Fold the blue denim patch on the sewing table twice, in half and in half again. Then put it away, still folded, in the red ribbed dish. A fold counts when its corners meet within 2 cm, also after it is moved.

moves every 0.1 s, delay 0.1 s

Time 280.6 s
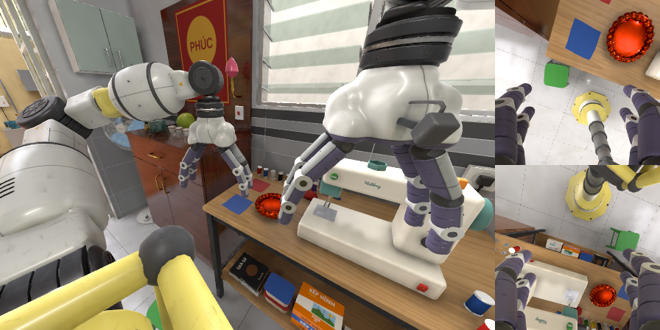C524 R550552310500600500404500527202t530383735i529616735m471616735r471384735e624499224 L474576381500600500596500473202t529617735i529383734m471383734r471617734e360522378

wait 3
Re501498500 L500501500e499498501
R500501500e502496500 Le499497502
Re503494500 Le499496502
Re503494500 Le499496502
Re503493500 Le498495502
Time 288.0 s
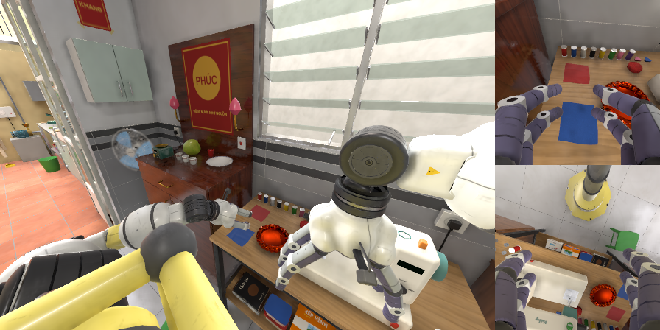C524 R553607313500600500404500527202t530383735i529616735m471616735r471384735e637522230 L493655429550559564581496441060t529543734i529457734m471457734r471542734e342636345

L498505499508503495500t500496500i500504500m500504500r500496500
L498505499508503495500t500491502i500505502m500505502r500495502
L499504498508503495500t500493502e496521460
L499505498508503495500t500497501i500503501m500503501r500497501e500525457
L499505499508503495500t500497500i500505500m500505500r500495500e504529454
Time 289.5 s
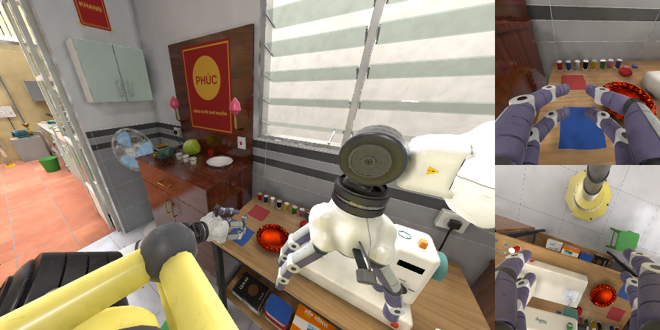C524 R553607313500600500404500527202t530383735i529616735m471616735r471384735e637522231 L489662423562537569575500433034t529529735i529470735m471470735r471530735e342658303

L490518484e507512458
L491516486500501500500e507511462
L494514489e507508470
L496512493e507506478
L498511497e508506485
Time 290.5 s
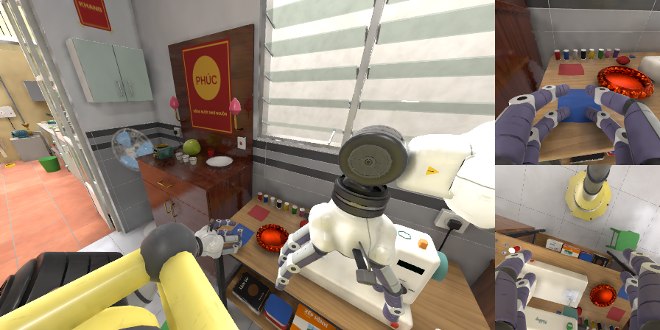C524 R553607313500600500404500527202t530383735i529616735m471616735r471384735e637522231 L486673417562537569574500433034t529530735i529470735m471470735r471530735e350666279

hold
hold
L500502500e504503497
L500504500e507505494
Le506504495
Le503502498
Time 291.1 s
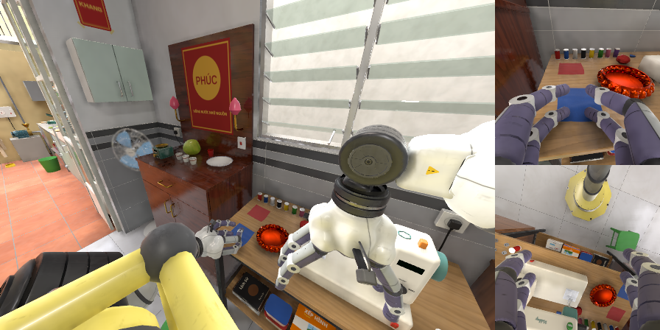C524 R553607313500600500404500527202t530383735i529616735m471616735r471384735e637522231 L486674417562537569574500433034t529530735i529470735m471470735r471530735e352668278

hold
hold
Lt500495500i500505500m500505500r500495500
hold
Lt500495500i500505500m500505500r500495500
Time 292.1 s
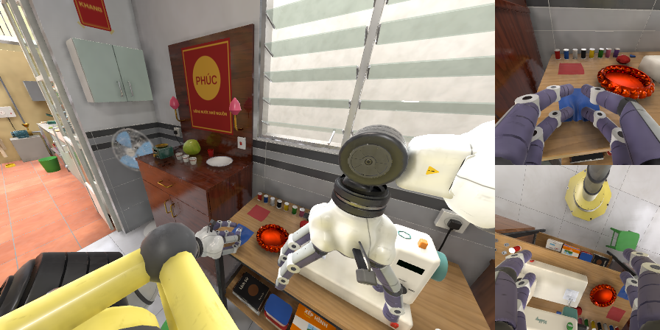C524 R553607313500600500404500527202t530383735i529616735m471616735r471384735e637522231 L486674417562537569574500433011t529517735i529481735m471481735r471519735e352668278

Lt500495500i500505500m500506500r500494500
Lt500495500i500506500m500506500r500494500
Lt500495500i500506500m500506500r500494500
Lt500495500i500506500m500506500r500493500
Lt500495500i500506500m500507499r500493499
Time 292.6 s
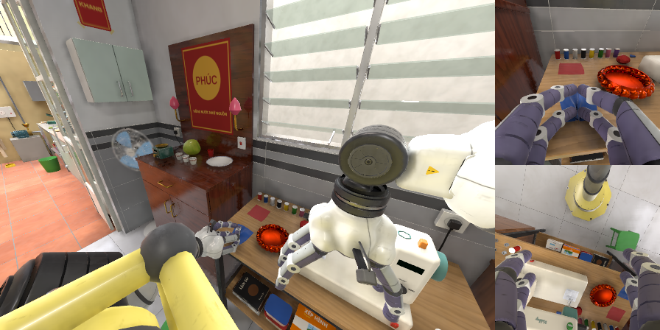C524 R553607313500600500404500527202t530383735i529616735m471616735r471384735e637522231 L486674417562537569574500433000t529511735i529488735m471487736r471513736e352668278

Lt500494500i500507500m500508499r500492499
Lt500495498i500507497m500508497r500492497
Lt500485493i500522490m500523490r500477490
Lt500474487i500537480m500538480r500461480
Lt500467482i500547472m500549471r500451471
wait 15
L500499500e504503498
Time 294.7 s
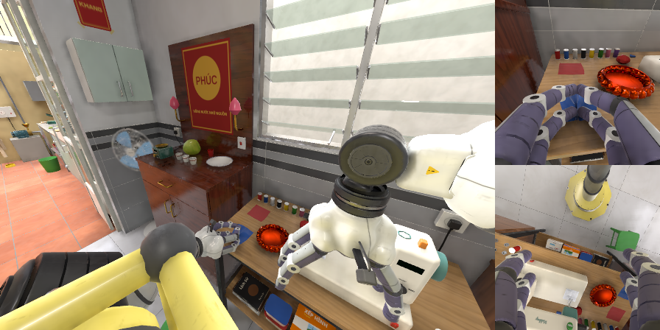C524 R553607313500600500404500527202t530383735i529616735m471616735r471384735e637522231 L486674417562537569574500433000t529508735i529489736m471488736r471513737e352668278

L500496500e508506497
L501493501e510507497
L501491500i500546473m500548472e510507497
L500494500t500479488i500533481m500536480r500464480e507505498
Lt500499496i500508493m500510492r500489492e503503498
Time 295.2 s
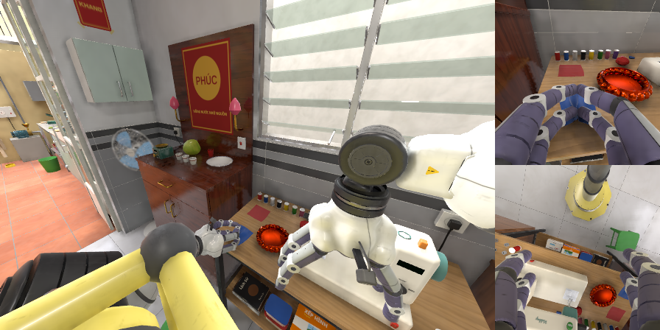C524 R553607313500600500404500527202t530383735i529616735m471616735r471384735e637522231 L486671417562538569574500433000t529508735i529489736m471487736r471513737e356671276

Lt500513499i500490498m500492497r500508497
Lt500514500i500488500m500489499r500511499
Lm500487501r500513501
L500500500m500494501r500507501
Lr500501500
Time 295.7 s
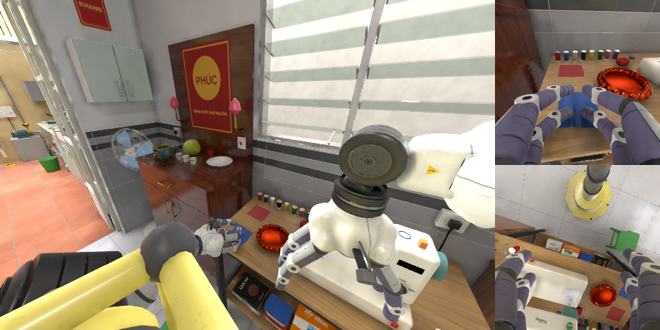C524 R553607313500600500404500527202t530383735i529616735m471616735r471384735e637522230 L486671417562537569574500433019t529523734i529478734m471476734r471524734e356671276

L500499500t500504500i500495500m500498500r500502500
L501494501i500496500
L502489502
L504488504
L506488506
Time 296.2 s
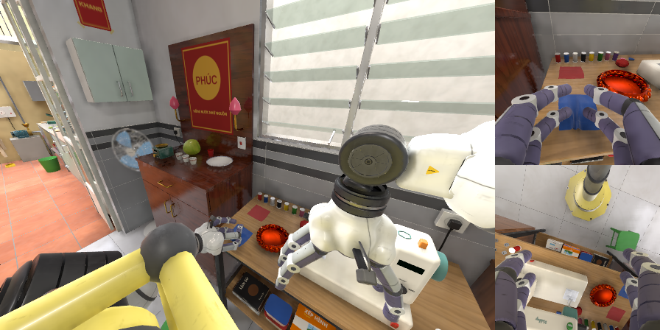C524 R553607313500600500404500527202t530383735i529616735m471616735r471384735e637522231 L487667418562537569574500433027t529527734i529474735m471474734r471526734e356672279

L509490510
L510490512
L511491513
L511491512
L508494508
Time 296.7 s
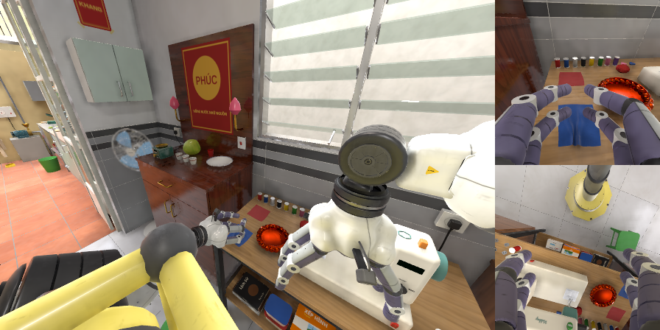C524 R553607313500600500404500527202t530383735i529616735m471616735r471384735e637522231 L492662424562538569574500433027t529527734i529474735m471474734r471526734e361675289

hold
hold
hold
L500510499i500501500r500499500
L500520498t500497499i500506498m500505498r500495498
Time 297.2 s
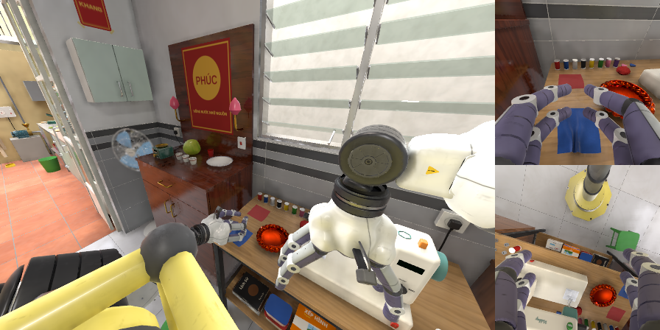C524 R553607313500600500404500527202t530383735i529616735m471616735r471384735e637522230 L493663424562538569574500433027t529527734i529474735m471474734r471526734e362676290

L500523498t500501500i500501500m500501500r500499500
L500519499t500496499i500506498m500506498r500495498
L501514500t500493498i500510497m500510497r500490497
L500511500t500491497i500513496m500513496r500487496
L500510500t500503501i500494502m500494502r500506502
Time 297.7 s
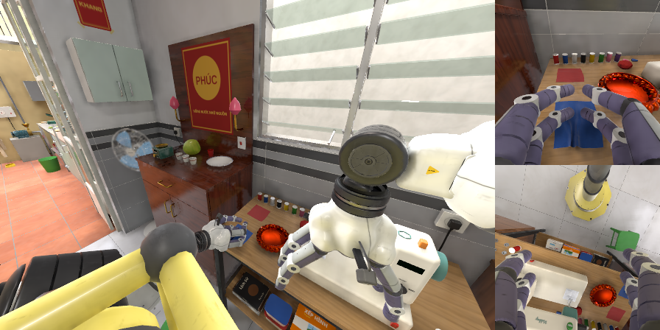C524 R553607313500600500404500527202t530383735i529616735m471616735r471384735e637522230 L493672424562537569574500433008t529519732i529486731m471485731r471515731e363676285

L499509500
L500506500
Lt500502501
hold
Lr500502501
Lt500495500i500505500m500503501r500497501
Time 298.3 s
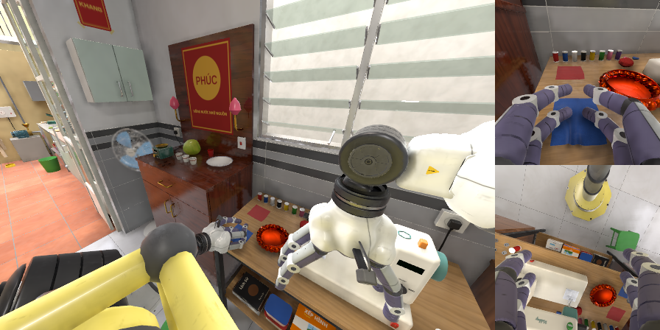C524 R553607313500600500404500527202t530383735i529616735m471616735r471384735e637522231 L493674424562537569574500433024t529525734i529476734m471476734r471524734e363676284

hold
Lt500495500i500505500m500504500r500496500
Lt500495500i500505500m500505500r500494500
Li500505500m500505500r500494500
Lt500495500i500505500m500505500r500494500
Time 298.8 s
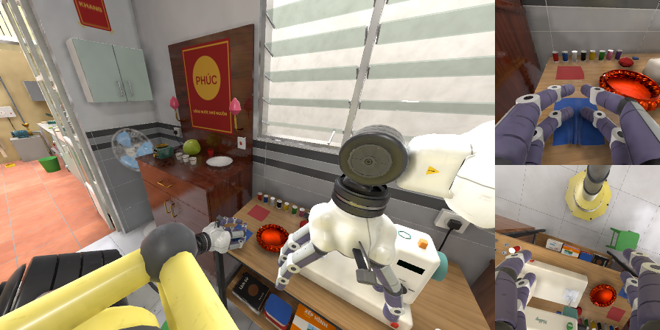C524 R553607313500600500404500527202t530383735i529616735m471616735r471384735e637522231 L493674424562537569574500433009t529517734i529483735m471481735r471519735e363676284

Lt500496500i500505500m500506500r500494499
Lt500495500i500505500m500506500r500494499
Lt500495500i500505500m500506500r500494500
Lt500495500i500505500m500506500r500495500
Lt500495500i500506500m500506500r500495500
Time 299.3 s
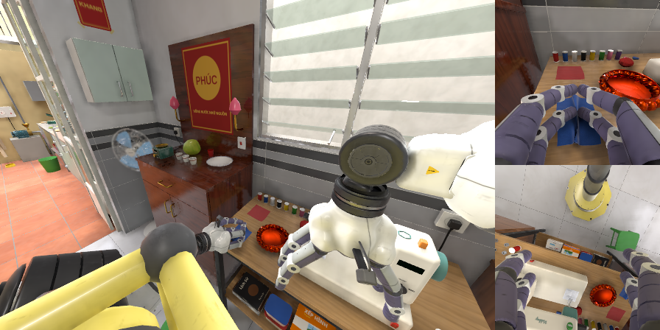C524 R553607313500600500404500527202t530383735i529616735m471616735r471384735e637522231 L493674424562537569574500433000t529511735i529488735m471487736r471512735e363676284

Lt500494499i500507499m500508499r500493499
L500502500t500497499i500504498m500505498r500496498
Lt500489495i500515493m500516493r500485493
Lt500479490i500530485m500531484r500470485
Lt500470484i500543475m500544475r500456476
Lt500468483i500546473m500547472r500453473
Lt500469483
Li500546473
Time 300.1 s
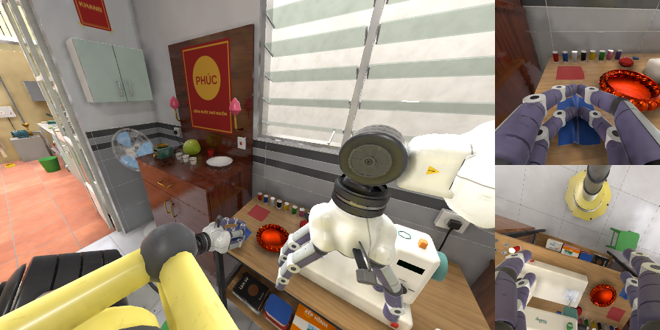C524 R553607313500600500404500527202t530383735i529616735m471616735r471384735e637522231 L493674424562537569574501433000t529508735i529490735m471488736r471512735e363676284

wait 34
L500495500
L500489500
L500482500
L500479500
L501476500499501500500
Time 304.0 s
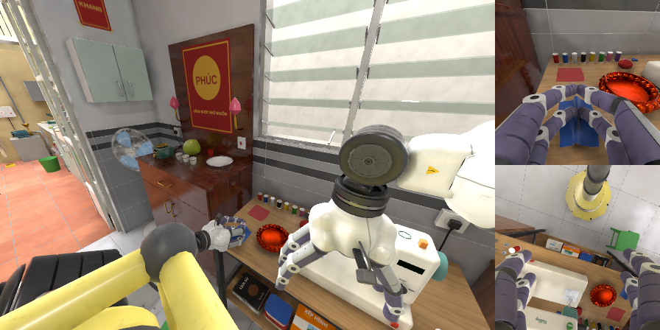C524 R553607313500600500404500527202t530383735i529616735m471616735r471384735e637522231 L493669424562537569574500433000t529508735i529490735m471488736r471512735e363676287

L503476501498501499500
L508477502495500497500
L512478502493500495500
L516484502490500493500
L518490501487500491500
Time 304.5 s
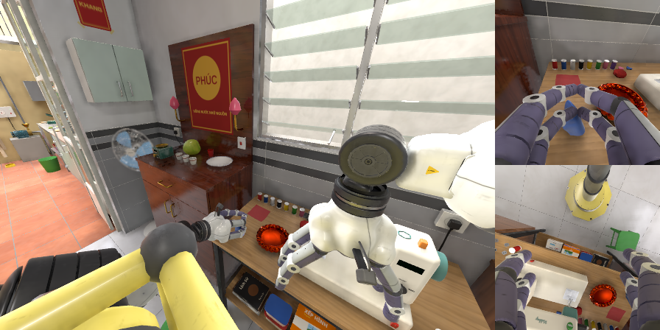C524 R553607313500600500404500527202t530383735i529616735m471616735r471384735e637522231 L496657424565540565573491433000t529508735i529490735m471488736r471512735e365677299

L518497500486501488500
L516500498488501487500
L509502498492500491500
hold
L500500500500500499500
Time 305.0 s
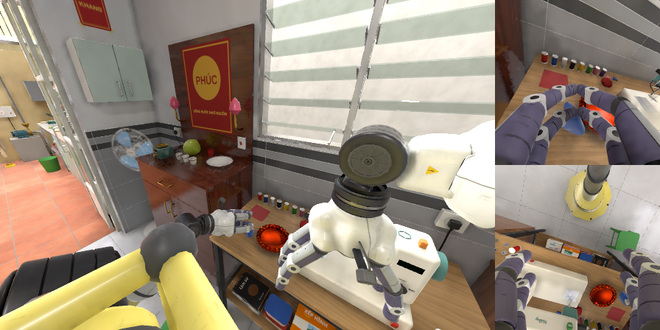C524 R553607313500600500404500527202t530383735i529616735m471616735r471384735e637522231 L504656423572540557569465437000t529508735i529490735m471488736r471512735e371680302

hold
hold
hold
hold
hold
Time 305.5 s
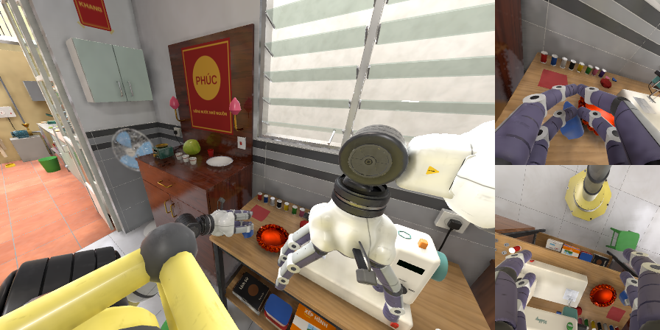C524 R553607313500600500404500527202t530383735i529616735m471616735r471384735e637522230 L504656423572540557569466436000t529508735i529490735m471488736r471512735e371680302

hold
hold
hold
hold
hold
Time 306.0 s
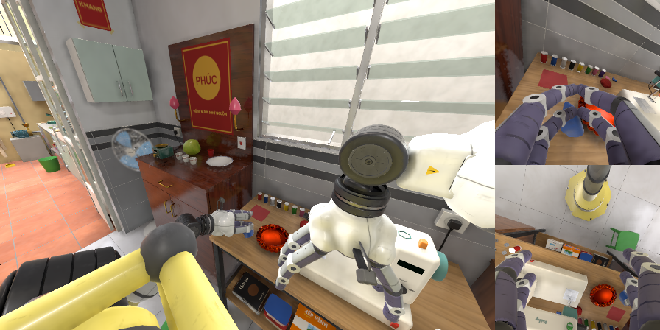C524 R553607313500600500404500527202t530383735i529616735m471616735r471384735e637522230 L504656423572540557569466436000t529508735i529490735m471488736r471512735e371680302

hold
hold
hold
hold
hold
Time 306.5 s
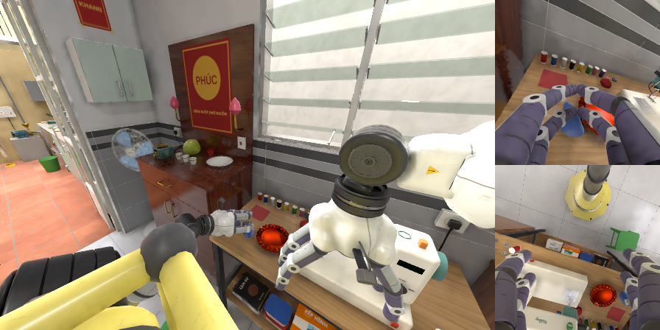C524 R553607313500600500404500527202t530383735i529616735m471616735r471384735e637522230 L504656423572540557569466436000t529508735i529490735m471488736r471512735e371680302

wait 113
L497506503
L493512506
L490514508
L489511510
L488510510
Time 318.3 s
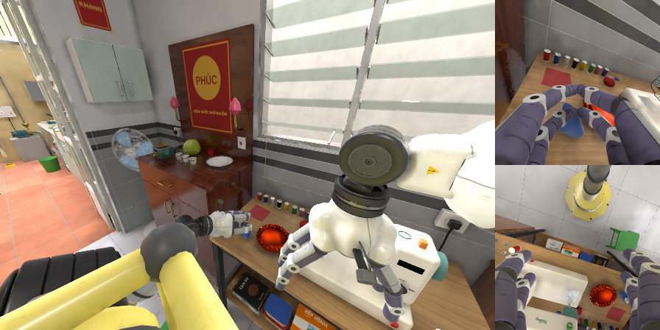C524 R553607313500600500404500527202t530383735i529616735m471616735r471384735e637522230 L500661427572539557569465436000t529508735i529490735m471488736r471512735e367679300

L488509511
L488508511
L488508511
L488509510e495497498
L489509509e496497498
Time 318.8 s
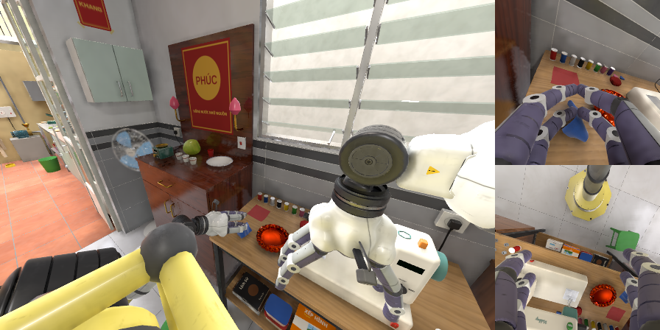C524 R553607313500600500404500527202t530383735i529616735m471616735r471384735e637522230 L494666432572539557569465436000t529508735i529490735m471488736r471512735e363675300

L490508509e496497499
L490508509e495496500
L490508509e495496500
L490509509e495496500
L490508508
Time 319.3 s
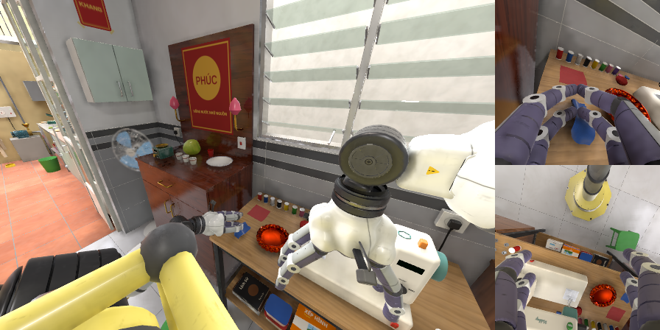C524 R553607313500600500404500527202t530383735i529616735m471616735r471384735e637522230 L489670437572539557569465436000t529508735i529490735m471488736r471512735e360673300

L491507508
L494504505
L498502502
hold
hold
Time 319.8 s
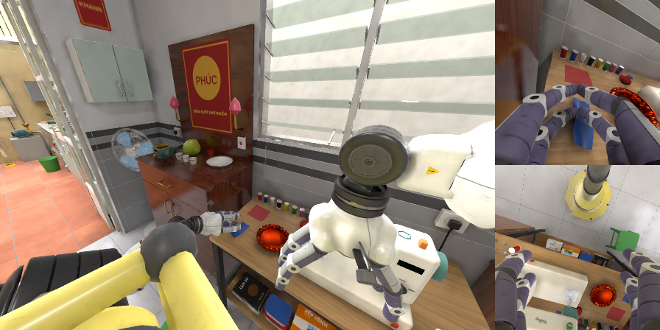C524 R553607313500600500404500527202t530383735i529616735m471616735r471384735e637522231 L487672439572539557569466436000t529508735i529490735m471488736r471512735e358672300

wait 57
Lt500470483i500545474m500546473r500455474
Lt500482489i500531483m500532482r500469483
Lt500501496i500505494m500507494r500494494
Lt500513500i500489499m500491499r500510499
Lt500513501i500487501m500488500r500512500
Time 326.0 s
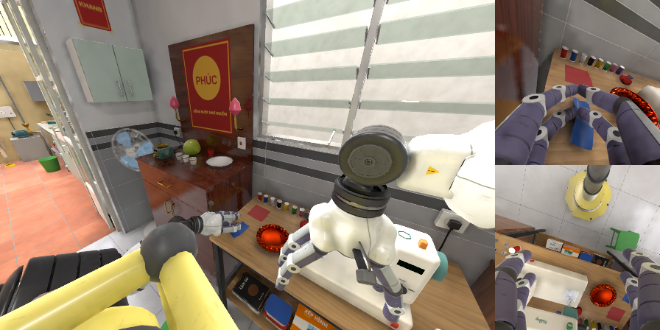C524 R553607313500600500404500527202t530383735i529616735m471616735r471384735e637522230 L487672439572540557569466436000t529513733i529489733m471487733r471513733e358672300

Lt500510502i500488502m500487501r500513502
Lm500494501r500505501
Li500498500m500499500
L499499501t500505500i500495500m500496500r500504500
L496495503i500495500r500504500
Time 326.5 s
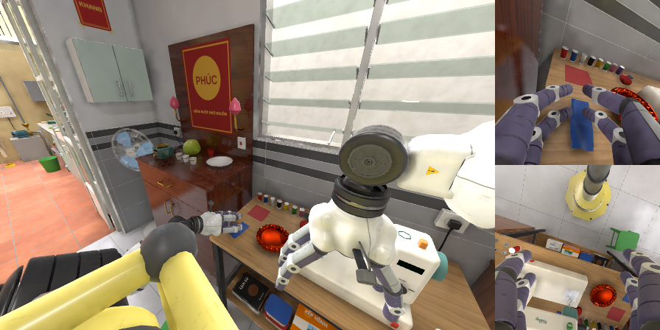C524 R553607313500600500404500527202t530383735i529616735m471616735r471384735e637522231 L486671439572539557569466436025t529525735i529475735m471475735r471526735e358672300

L494490506500500501500
L495487505502501502500
L499486502505503504500
L504487497508504507500
L507486493510506510500
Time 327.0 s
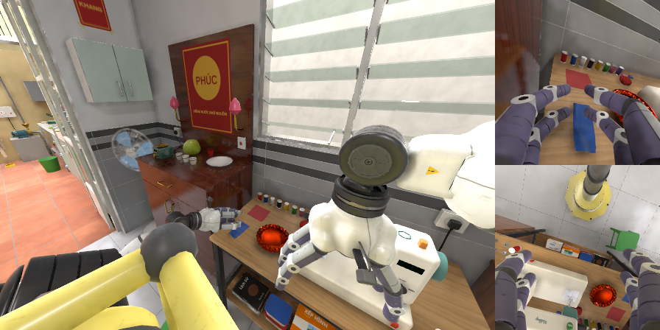C524 R553607313500600500404500527202t530383735i529616735m471616735r471384735e637522230 L485666440572540557569474432030t529527735i529472735m471472735r471528735e355669305

L510486491511507511500
L511487490512508511500t500499499i500502499m500502499r500498499
L510490491510511508500t500499500i500501500m500501500r500499500
L508493493507514505500i500501500m500501500r500499500
L505497495504517501500t500496499i500506498m500506498r500494498
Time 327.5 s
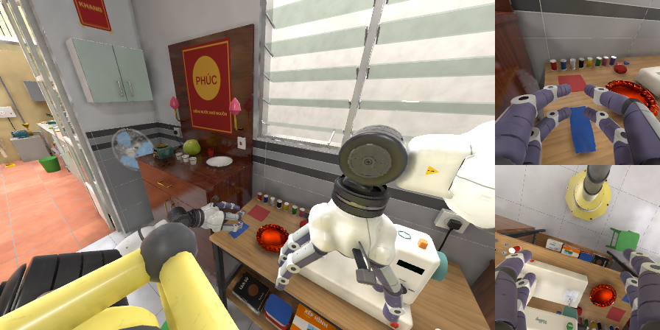C524 R553607313500600500404500527202t530383735i529616735m471616735r471384735e637522231 L490660435574542553558499419028t529527734i529473735m471473734r471527734e346659313

L504500496502519499500t500499500i500501500m500501500r500499500
L503501498501520498500t500496498i500507498m500506498r500494498e476459528
L502500499500520498500t500501501i500499501m500498501r500501501
L502500500500520497500i500498501r500502501
L503500499500518497500
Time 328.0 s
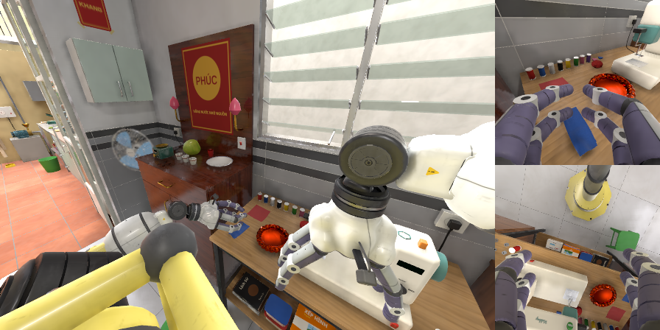C524 R553607313500600500404500527202t530383735i529616735m471616735r471384735e637522231 L493660432590538522524500403024t529525735i529476734m471475734r471524734e337643327

L502500500500511498500m500499501
hold
L500499500500500500500
hold
hold
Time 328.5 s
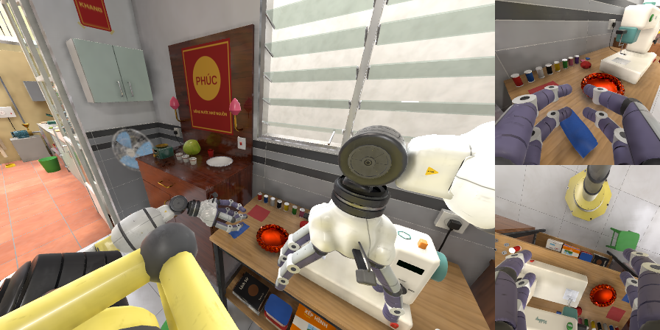C524 R553607313500600500404500527202t530383735i529616735m471616735r471384735e637522231 L494660432591537517518500402025t529525735i529475735m471475735r471525734e339644330

L496509500
L493518500
L491523500
L493520500
L496516500
